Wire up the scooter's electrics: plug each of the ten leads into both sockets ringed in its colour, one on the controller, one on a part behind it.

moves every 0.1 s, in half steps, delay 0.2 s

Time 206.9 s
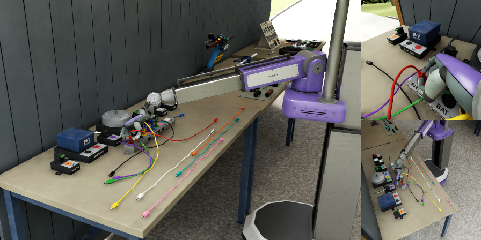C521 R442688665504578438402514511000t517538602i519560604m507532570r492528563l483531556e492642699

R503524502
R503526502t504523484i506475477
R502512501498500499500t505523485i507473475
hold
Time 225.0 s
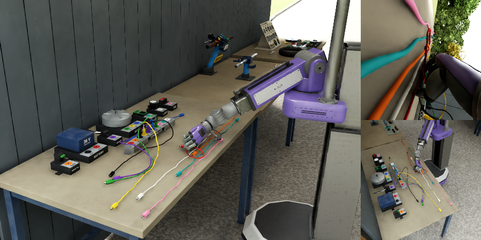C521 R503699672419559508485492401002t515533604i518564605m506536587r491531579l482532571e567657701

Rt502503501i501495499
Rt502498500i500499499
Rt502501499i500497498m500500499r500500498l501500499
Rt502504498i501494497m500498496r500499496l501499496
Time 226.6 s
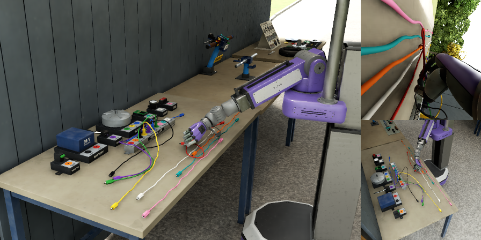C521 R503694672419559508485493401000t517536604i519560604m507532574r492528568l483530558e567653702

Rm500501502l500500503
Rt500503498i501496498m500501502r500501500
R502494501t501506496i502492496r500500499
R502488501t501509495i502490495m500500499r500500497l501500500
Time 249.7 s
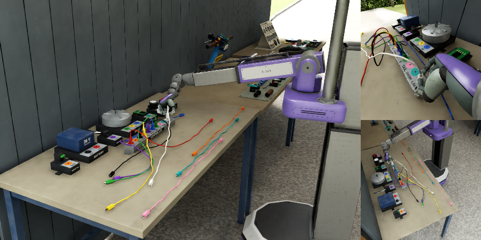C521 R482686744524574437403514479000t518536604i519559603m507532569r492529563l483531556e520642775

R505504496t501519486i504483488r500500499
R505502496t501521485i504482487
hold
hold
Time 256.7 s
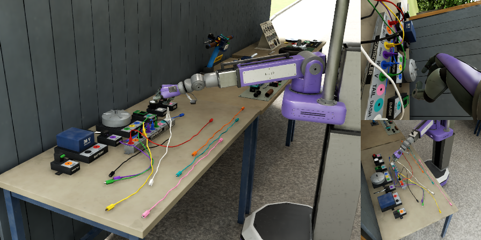C521 R472660719444568547420470448011t517527604i518569605m506536587r491531578l482532570e545625715

R508506463511476516500
R510506465511476516500
R514508455514468518500
R519510442519456522500
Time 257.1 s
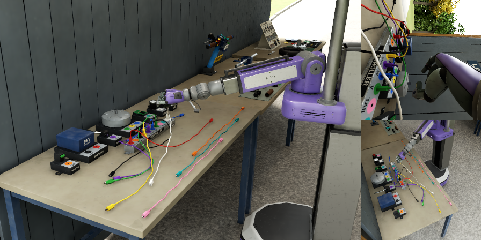C521 R473660709425552541437466430011t517527604i518569605m506536587r491531578l482532570e551633712

R530514432519444522500
R537516425518438519500
R542518426516434515500
R546520427517430511500
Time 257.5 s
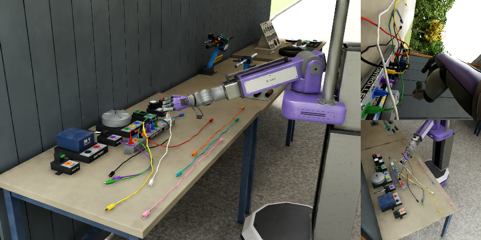C521 R478662696408536519469469410011t517527604i518569605m506536587r491531578l482532570e554640713

R552524429516426505500
R556524427518420499500
R556524430519416495500
R557524433521416489500
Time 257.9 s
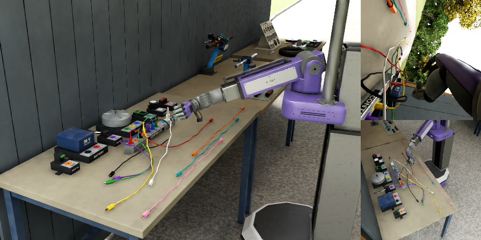C521 R488667678407529476519480404011t517527604i518569605m506536587r491531578l482532570e553645717

R556524440521424486500
R553520445522432484500
R549518452521444486500
R543516460520456487500
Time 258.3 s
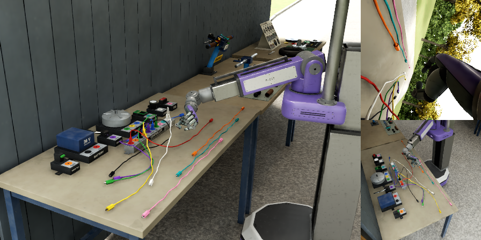C521 R502673663436542436567490426011t517527604i518569605m506536587r491531578l482532570e540644716

R540514468516466489500
R534514476513474493500
R526516482509482495500
R517520491505490496500
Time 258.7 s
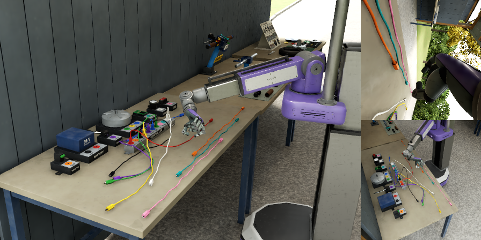C521 R512677655460555427585493448011t517527604i518569605m506536587r491531578l482532570e532642708

R511518496503494500500
R506514499
R502506501500500500500
hold
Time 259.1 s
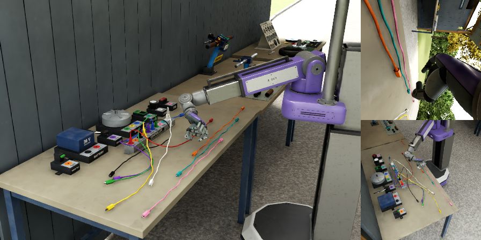C521 R516682653466559426589493454011t517527604i518569605m506536587r491531578l482532570e531643704

R502498501
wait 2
R502504501501500498500t500503500i500497500
R502512501502500494500t500503499i500497499r500500499l501500500
R503522500505500486500t502511495i502489495m500499497r500499496l501500497
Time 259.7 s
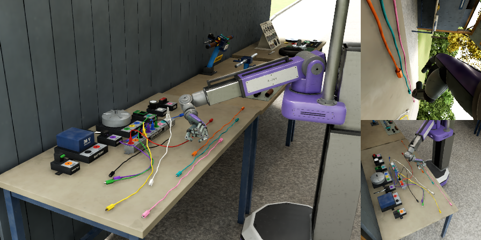C521 R516682653466559426588493454011t517527604i518569605m506536587r491531578l482532570e531644704

R501532498507500480500t500501500i500498500m500500501r500500499l500500501
R501538498509498482500t501504499i501495499m500500499r500500499l501500500
R502540501507498485500t500496502i499504502m500501502r500500501l500500502
R502538501505500491500t500497501
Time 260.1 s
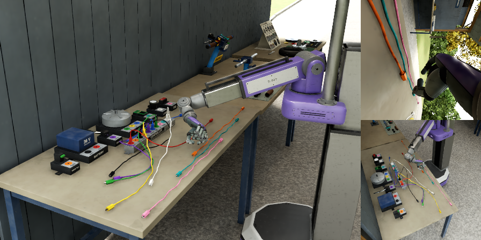C521 R516687652471564429588487453000t518534602i519562603m506536585r491531577l482532569e528648702

R502534501
R502526501
R502516501
R500508503
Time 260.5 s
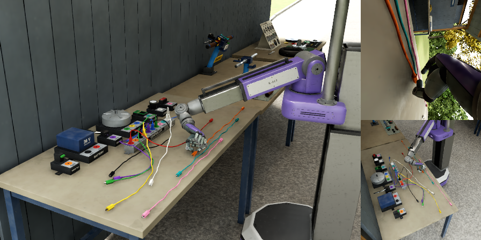C521 R516696652477568431587483453005t518531604i518565604m506537587r492531578l482532570e525655701

R498502503
R494500505
R490498507
R491498508
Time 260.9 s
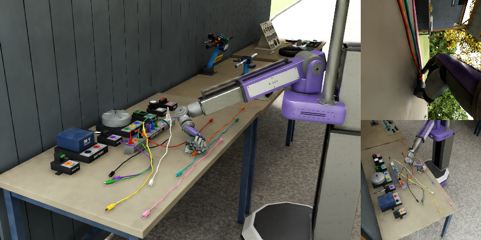C521 R516698653476568431587483453005t517531604i518565604m506537587r492531578l482532570e525657701

R492498507
R496500505498500506500t501499501
R500500503495502514500
R504502501491502518500t501498501
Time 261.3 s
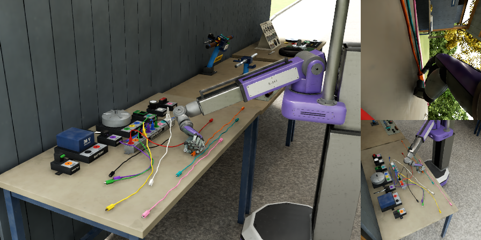C521 R514698654476569431587483453005t517531604i518566604m506537587r492531578l482532570e523657702

R506504499491502518500
R504506498493502515500
R503508500495502509500
R503508500496500505500
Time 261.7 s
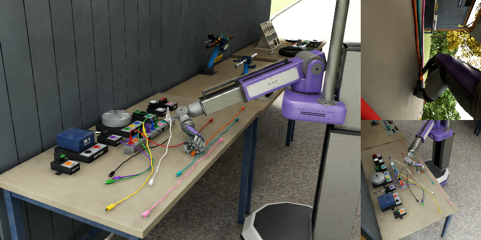C521 R514698654469562428588490453006t517530604i518566604m506537587r492531578l482532570e527658704

hold
Rt504499502
Rt505499502i500500501
Rt505498502
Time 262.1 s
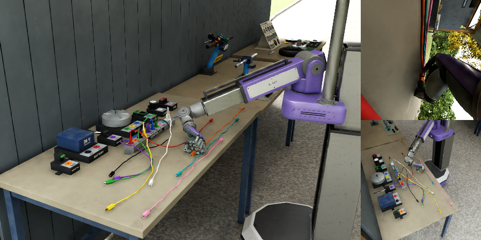C521 R514699654465559427588493453006t515530603i518566605m506537587r492531578l482532570e529659704

Rt503503501i500497500
R500502497t503504501i501495500
Ri501495499
Ri501495499
Rt502503500i501495499
Rt502499500i500499499
Rt502501499i500497498m500499498r500500498l501500499
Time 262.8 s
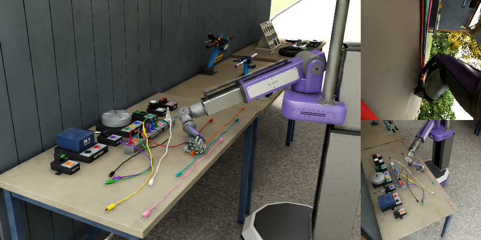C521 R514699654465559427588493453001t515533604i518562605m506537587r492531578l482532570e528659704

R500504500t502504498i501494497m500498496r500499496l501500497
Rt503506498i502493497m500498496l502499496
Ri501493497m500498496r500499496l502499496
Rt502506497i501492496m500498496r500499496l502500496
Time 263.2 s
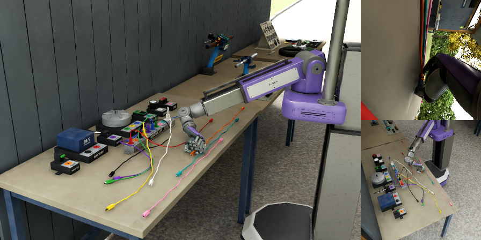C521 R514699654465559427588493453000t516534603i518561604m506536585r492531577l482532569e528659704

Rm500498496r500499496l501499496
R502502501m500499496r500499496l501499496
R502500501m500499496r500499496l500499496
R502494501m500499496r500499496
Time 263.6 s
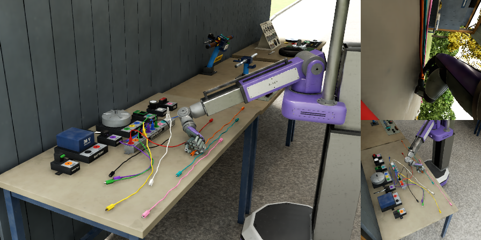C521 R514699654465559427588493453000t516535603i519561604m507533580r492530572l484531563e528659704

R502482501m500499496r500499496
R500474503t502505497i501493497m500499496r500499496l501501498
R502470504t501503498i501496499m500500497
R503478502t500502498i500497499m500501498r500501498l500501501
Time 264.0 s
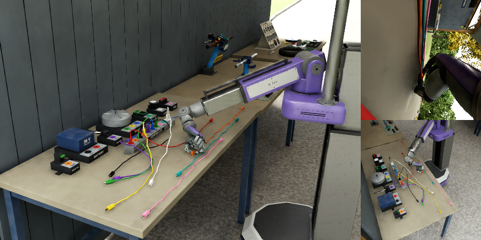C521 R514698654465559427588493453000t517535604i519560604m507532575r492528568l483530559e529658704

R502488501m500501500
Rm500501502l500500503
Rr499501500
hold
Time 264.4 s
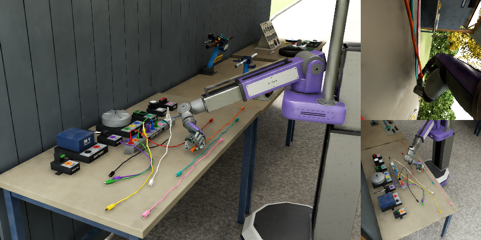C521 R514694654465559427588493453000t518534604i519560604m507532572r492528566l483531558e529654705

R502494501t499505496i501494497m500500501l500500502
R502490501t500508494i502490495m500500499r500500498l501500501
R502482501t500509494m500500498r500500497l501500499
R500474503499504502500t500510494i502490495m500500497r500500496
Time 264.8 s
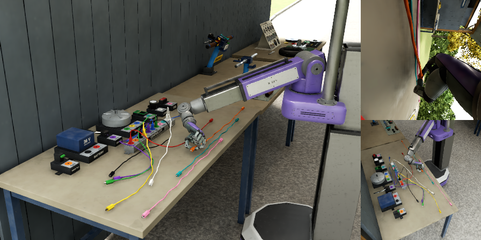C521 R514693654465559427588493453000t517534604i519560604m507533574r492529568l483531560e529654705

R496470502494510501500l501500499
R491472505490516503500m500500498r500500497l501500499
R484476508486526502500
R478476509480536503500
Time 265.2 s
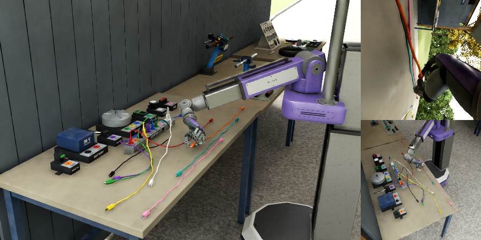C521 R513688654462557427586492449000t517535605i519559604m507533571r492529565l483531558e530650705

R471476511476546502500t501511493i502490495
R466474514475554503500t501513491i502488493
R461472515473562502500t501515489i502486492
R453468515472572501500t502517488i501485490
